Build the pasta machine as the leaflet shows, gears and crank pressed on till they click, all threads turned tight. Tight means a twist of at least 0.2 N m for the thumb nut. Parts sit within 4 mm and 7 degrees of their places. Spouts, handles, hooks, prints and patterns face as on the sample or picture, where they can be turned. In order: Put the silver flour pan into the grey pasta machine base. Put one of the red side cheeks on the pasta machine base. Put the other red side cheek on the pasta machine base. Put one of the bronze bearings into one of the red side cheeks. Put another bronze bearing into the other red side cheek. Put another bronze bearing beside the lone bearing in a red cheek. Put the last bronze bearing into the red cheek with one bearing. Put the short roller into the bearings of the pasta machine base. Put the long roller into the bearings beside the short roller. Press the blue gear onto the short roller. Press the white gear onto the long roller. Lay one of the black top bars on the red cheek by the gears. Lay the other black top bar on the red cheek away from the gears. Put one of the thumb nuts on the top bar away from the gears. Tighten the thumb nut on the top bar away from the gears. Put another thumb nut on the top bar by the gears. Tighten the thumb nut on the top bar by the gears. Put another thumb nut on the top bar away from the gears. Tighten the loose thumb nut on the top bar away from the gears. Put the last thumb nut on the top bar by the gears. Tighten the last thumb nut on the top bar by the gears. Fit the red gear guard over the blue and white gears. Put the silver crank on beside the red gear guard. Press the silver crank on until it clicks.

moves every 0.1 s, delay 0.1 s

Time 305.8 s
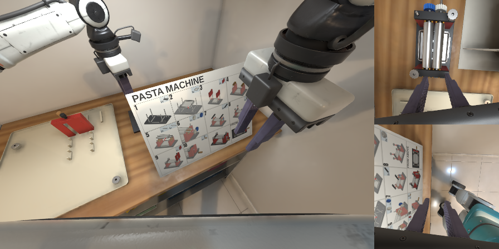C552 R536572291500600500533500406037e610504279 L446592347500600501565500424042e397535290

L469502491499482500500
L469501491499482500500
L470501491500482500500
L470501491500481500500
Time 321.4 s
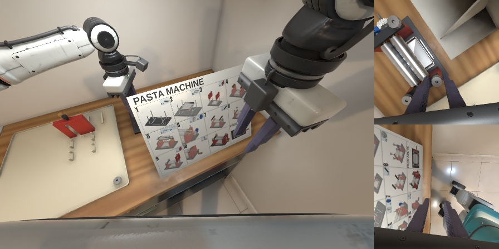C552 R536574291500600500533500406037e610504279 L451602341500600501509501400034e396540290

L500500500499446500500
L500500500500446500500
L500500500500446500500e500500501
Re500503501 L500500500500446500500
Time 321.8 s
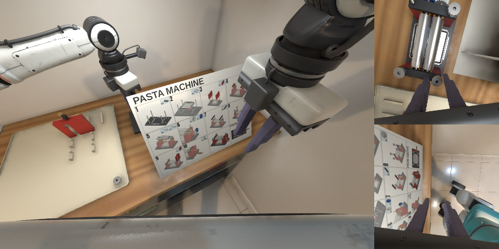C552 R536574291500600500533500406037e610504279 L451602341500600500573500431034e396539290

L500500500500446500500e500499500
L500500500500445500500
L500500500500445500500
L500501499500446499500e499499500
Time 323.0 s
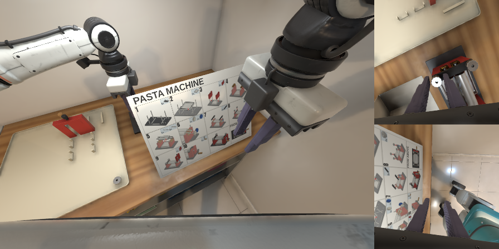C552 R536574291500600500533500406037e610504279 L451602341500600500474500597034e396539290

hold
hold
L500500500500500500466
hold
hold
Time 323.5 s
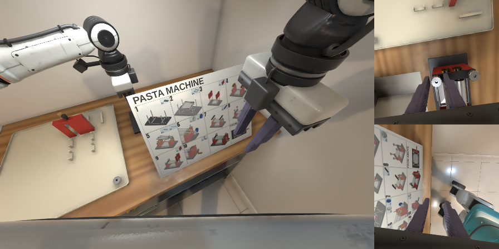C552 R536574291500600500533500406037e610504279 L451602341500600500457500590034e396539290

hold
hold
hold
L500500500500504500500
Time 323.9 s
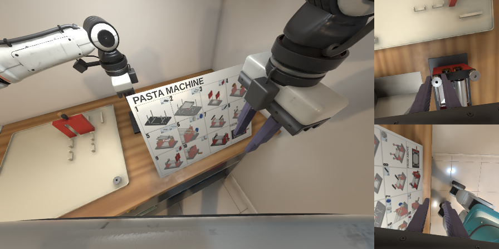C552 R536574291500600500533500406037e610504279 L451602341500600500457500590025e396539290

L500500500500523500500
L500500500500544500500
L500500500500553500500e499499499
L500500500500554500500
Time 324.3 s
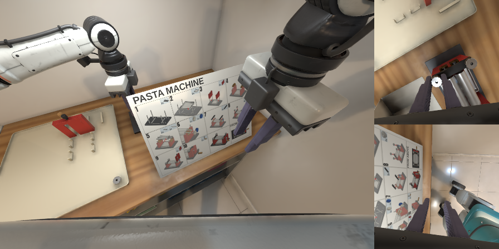C552 R536574291500600500533500406037e610504279 L451602341500600500501500600025e396539290

L500500500500554500500
Re500500499 L500500500500554500500e500499500
Re500504501 L500500500500555500500
L500500500500555500500
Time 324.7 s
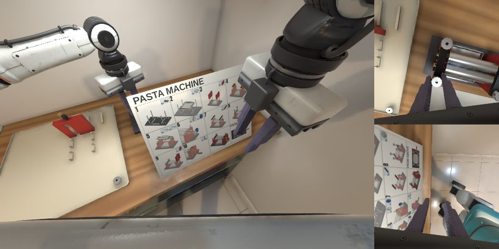C552 R536574291500600500533500406037e610504279 L451602341500600500574500567025e396539290

L500500500500554500500
L500500499500554500500e500500500
L500500499500554500500
L500500499500555500500
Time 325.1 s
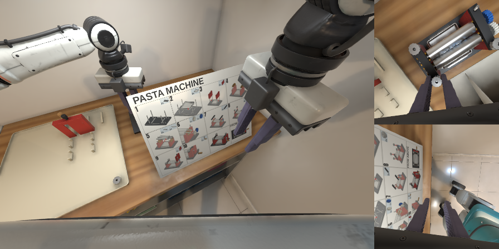C552 R536574291500600500533500406037e610505279 L451602341500600500600500491025e396539290

L499500499500555500500e499499500
L499500499500554500500
L499499500500554500500
L499499500500555500500
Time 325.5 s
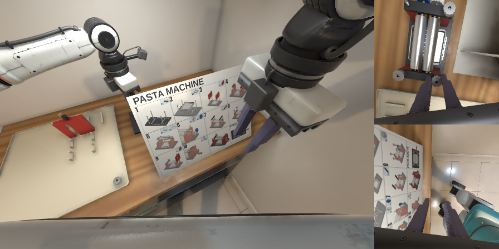C552 R536574291500600500533500406037e610505279 L451603341500600500561500421025e396540290

L499499500500555500500e499498500
L499499500500554500500
L499499500500554500500
L499499500500554500500
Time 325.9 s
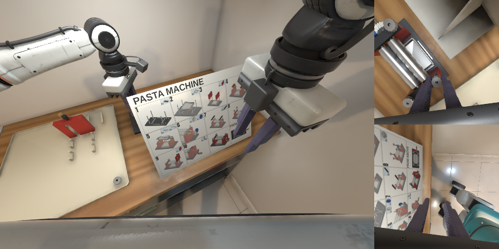C552 R536574291500600500533500406037e610505279 L451603341500600500483500402025e396540290

L499499500500554500500e499498500
L499499500500555500500
L499499500500555500500
L499499501500554500500e499499500
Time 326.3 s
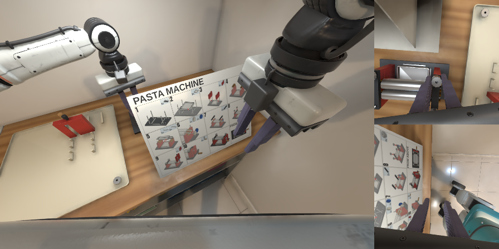C552 R536574291500600500533500406037e610505279 L451603341500600500422500438025e396540290

L499499501500554500500
L499499501501554500500
L500499501501554500500e499499500
L500499501500551500500
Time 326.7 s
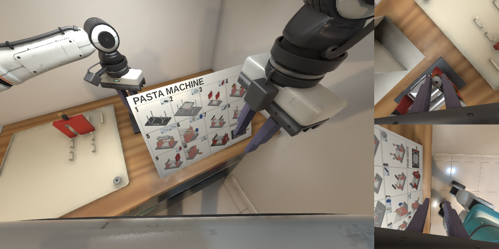C552 R536574291500600500533500406037e610505279 L451602341500600500403500525025e396540290

L500499501500532500500
hold
hold
L500499501500500500500
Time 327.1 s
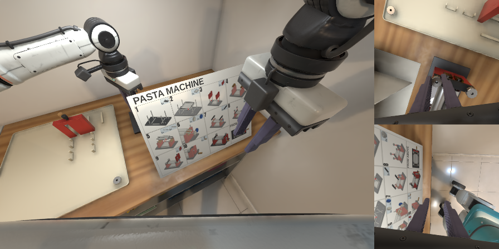C552 R536574291500600500533500406037e610505279 L451602341500600500420500560025e396540290

hold
hold
L500499501500500500510
hold
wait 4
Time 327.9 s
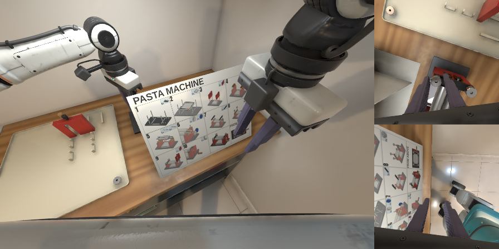C552 R536574291500600500533500406037e610505279 L451602341500600500420500561035e396540290

L500500499500496500500
L500500499500477500500
L500500500500456500500e499498500
L500500500500447500500
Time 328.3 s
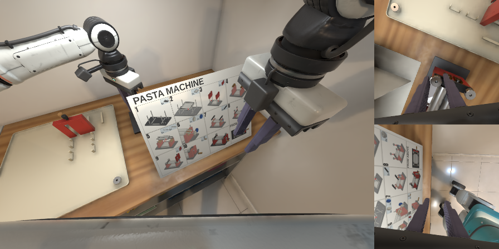C552 R536574291500600500533500406037e610505279 L451602341500600500412500548035e396540290

L500500500500446500500
L500501500500446500500e499500500
L500500500500445500500
L500500500500445500500
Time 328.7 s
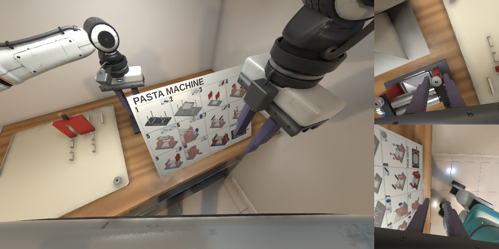C552 R536574291500600500533500406037e610505279 L451602341500600500402500479035e396540290

L500500500500446500500e499499500
L500500500500446500500
L500500500500445500500
L500500500500445500500e500499501
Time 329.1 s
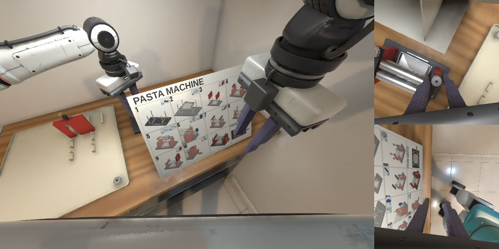C552 R536574291500600500533500406037e610505279 L451602341500600500458500409035e396540290

L500500500500446500500
L500500500500446500500
L500500500499445500500e500499501
L500500500500445500500
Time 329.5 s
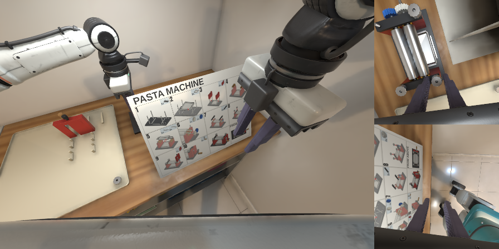C552 R536574291500600500533500406037e610505279 L451602341500600500539500408035e396540290

L500500500500446500500
Re500500499 L500500500500446500500e500499500
L500500500500446500500
L500500500500446499500
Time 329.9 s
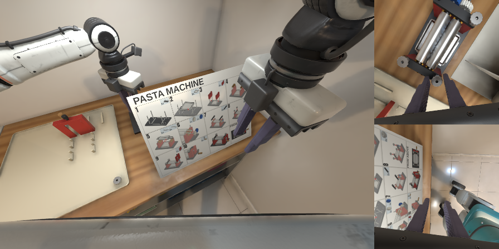C552 R536574291500600500533500406037e610505279 L451602341500600500594500467035e396539290

L500500500500445499500e499499500
L500500500500445500500
L500500500500446500500
Re500500499 L500500499500446500500e500499500
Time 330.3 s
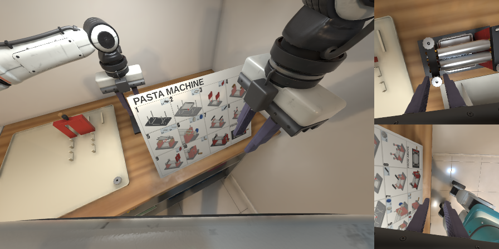C552 R536574291500600500533500406037e610505279 L451603341500600500588500547035e396540290

L500500500500445500500
L500500500500445499500
Re500500499 L500500500500446499500e500499500
L500500500500446500500
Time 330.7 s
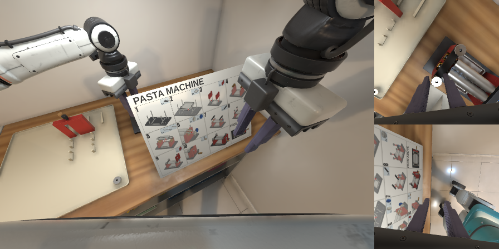C552 R536574291500600500533500406037e610504279 L451602341500600500535500594035e396540290

L500500500500449500500
L500500500500468500500
hold
hold
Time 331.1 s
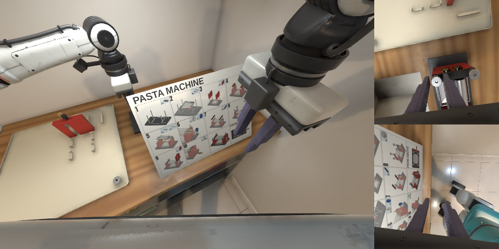C552 R536574291500600500533500406037e610504279 L451602341500600500460500592035e396539290

hold
L500500500500500500466
hold
hold
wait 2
